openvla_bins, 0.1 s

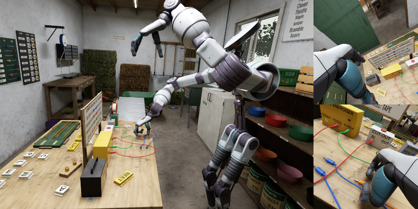R -117 255 1388, -1 100 5, -98 0 -20, 11, tips 24 36 133, 26 81 136, 9 54 93. L -47 -266 912, -6 96 27, 97 0 23, 119, tips 21 14 152, 30 -130 154, 6 -130 154. Base. Camera 643, 6 -96 -26

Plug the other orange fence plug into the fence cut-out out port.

128 132 129 128 128 128 25 128 128 128 128 128 128 128 128 128 128 128 128 128 128 128 255 128 128 128 128 128 128 128 128 128 128 128 128
